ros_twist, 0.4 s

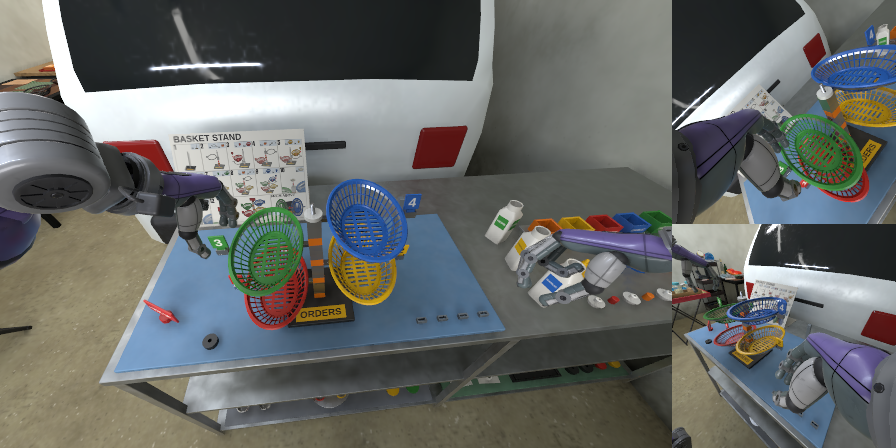R 310 -331 1055, -17 47 -87, 94 34 0, 17, tips 15 31 124, 24 63 125, 6 63 125, -10 40 66. L 437 150 1096, 2 0 -100, -94 33 -2, 51, tips 15 -12 124, 23 -78 125, 6 -78 125, -10 -40 66. Base. Head -6 44. Camera 136 -9 1387, 72 -8 -69, -11 -99 0

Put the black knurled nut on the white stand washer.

right_twist: {linear: {x: 0.000, y: 0.000, z: 0.000}, angular: {x: 0.00, y: 0.00, z: 0.00}}
right_gripper: {position: 0.017}
right_thumb: {thumb_x: 0.000, thumb_y: 0.000, thumb_z: 0.000}
right_index: {index_x: 0.000, index_y: 0.000, index_z: 0.000}
right_middle: {middle_x: 0.000, middle_y: 0.000, middle_z: 0.000}
right_ring: {ring_x: 0.000, ring_y: 0.000, ring_z: 0.000}
left_twist: {linear: {x: -0.046, y: 0.127, z: -0.144}, angular: {x: 0.01, y: 0.01, z: 0.19}}
left_gripper: {position: 0.044}
left_thumb: {thumb_x: 0.000, thumb_y: -0.004, thumb_z: -0.001}
left_index: {index_x: 0.000, index_y: 0.006, index_z: 0.000}
left_middle: {middle_x: 0.000, middle_y: 0.007, middle_z: 0.000}
left_ring: {ring_x: 0.000, ring_y: 0.002, ring_z: 0.000}
cmd_vel: {linear: {x: 0.000, y: 0.000}, angular: {z: 0.000}}
head: {pan: 0.00, tilt: 0.00}
